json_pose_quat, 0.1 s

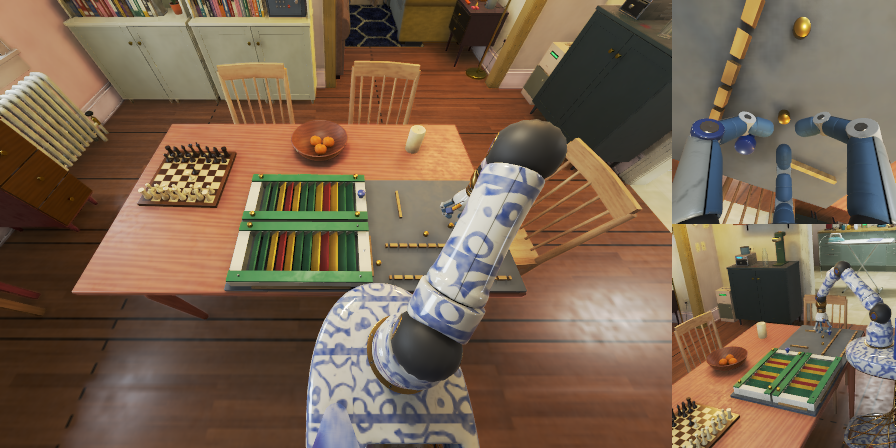R 488 -278 62, 0 1 -100, 100 -1 0, 27, tips 0 -21 133, 19 11 132, -19 11 133. Base. Head 0 57. Camera 10 151 784, 54 0 -84, 0 -100 0
{"arm": {"position": [0.488, -0.278, 0.062], "rotation": [0.004, -0.710, -0.705, -0.001], "gripper": 0.027, "thumb": [0.000, -0.021, 0.133], "index": [0.019, 0.011, 0.132], "middle": [-0.019, 0.011, 0.133]}, "base": [0.000, 0.000, 0.000], "head": [-0.001, 1.001]}

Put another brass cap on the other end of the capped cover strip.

{"arm": {"position": [0.489, -0.278, 0.049], "rotation": [0.000, -0.710, -0.704, 0.000], "thumb": [0.000, -0.022, 0.133], "middle": [-0.019, 0.011, 0.132]}, "head": [-0.001, 1.000]}
